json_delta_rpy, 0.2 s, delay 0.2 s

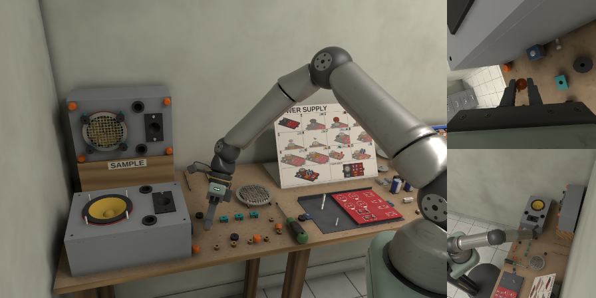R 548 -112 48, 5 56 -83, 25 -81 -53, 20. Base. Camera 295 597 670, 26 -85 -45, -95 -31 4

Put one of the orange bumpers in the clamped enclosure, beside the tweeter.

{"arm": {"position": {"x": -1.5, "y": -2.3, "z": 1.0}, "rotation": {"roll": 0.4, "pitch": 6.7, "yaw": -4.6}, "grip": 0.00}}
